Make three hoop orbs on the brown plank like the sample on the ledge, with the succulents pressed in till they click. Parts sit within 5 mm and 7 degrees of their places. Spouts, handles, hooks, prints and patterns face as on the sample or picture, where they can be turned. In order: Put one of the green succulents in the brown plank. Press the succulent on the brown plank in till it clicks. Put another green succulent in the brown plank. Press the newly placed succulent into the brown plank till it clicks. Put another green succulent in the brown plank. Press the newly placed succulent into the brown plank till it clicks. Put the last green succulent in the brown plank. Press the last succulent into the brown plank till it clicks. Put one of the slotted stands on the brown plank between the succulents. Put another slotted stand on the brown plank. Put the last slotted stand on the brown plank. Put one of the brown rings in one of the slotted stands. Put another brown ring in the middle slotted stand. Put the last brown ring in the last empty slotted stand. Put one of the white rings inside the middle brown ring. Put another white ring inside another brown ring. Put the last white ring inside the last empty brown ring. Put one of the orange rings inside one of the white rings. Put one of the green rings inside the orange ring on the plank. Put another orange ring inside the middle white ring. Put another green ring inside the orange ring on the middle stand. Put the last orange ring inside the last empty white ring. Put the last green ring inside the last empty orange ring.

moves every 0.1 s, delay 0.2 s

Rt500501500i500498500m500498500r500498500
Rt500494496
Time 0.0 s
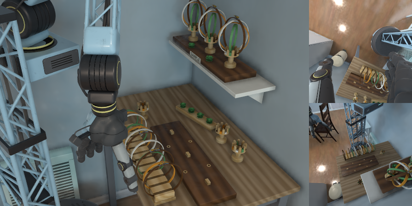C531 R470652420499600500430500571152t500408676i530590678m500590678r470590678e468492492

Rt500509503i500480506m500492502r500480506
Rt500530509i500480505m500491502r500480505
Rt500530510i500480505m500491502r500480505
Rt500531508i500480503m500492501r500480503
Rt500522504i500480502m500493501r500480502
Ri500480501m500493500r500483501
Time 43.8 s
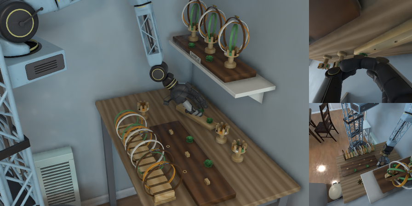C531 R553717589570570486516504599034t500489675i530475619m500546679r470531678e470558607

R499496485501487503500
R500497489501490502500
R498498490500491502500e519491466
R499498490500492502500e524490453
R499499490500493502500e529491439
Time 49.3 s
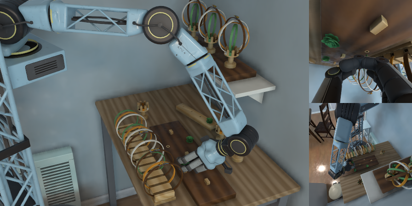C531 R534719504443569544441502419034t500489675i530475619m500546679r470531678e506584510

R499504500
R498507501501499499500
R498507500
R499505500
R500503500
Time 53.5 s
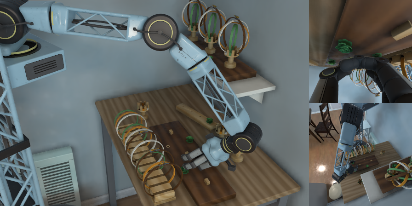C531 R539722511441568542441499419053t500477676i530475619m500554676r470531678e506592514

hold
hold
hold
R499510499
R499504499m500499503
R499495499
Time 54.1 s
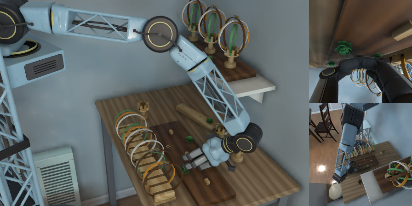C531 R539723511440568541441496420054t500477676i530475619m500555674r470531678e506594515

R499486499
R500480502504502496500
R502480505502505498500e500474494
R503486510501510499500
R504492514501514500500
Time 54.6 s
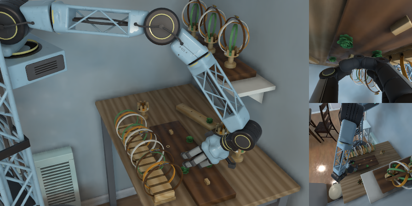C531 R539718511443569544440502420054t500477676i530475619m500554677r470531678e506585515

R504496518501517500500
R504497521501519500500
R505498521501520500500
R505498520501520500500
R504499520501520500500
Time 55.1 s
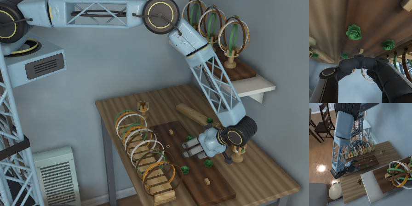C531 R541714519456569557423503436054t500477676i530475619m500554677r470531678e506576512

R505499522500520500500
R505500521500520500500
R505500522501520500500
R504500522501520500500
R504500522501520500500
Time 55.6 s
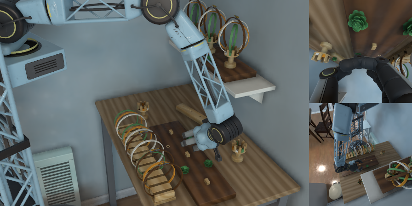C531 R544713530478569569406503467054t500477676i530475619m500554677r470531678e505567511

R505500522500519500500
R505501521500519500500e496485493
R505500522501520500500e496486493
R504500521501520500500e496486494
R504500523501520500500
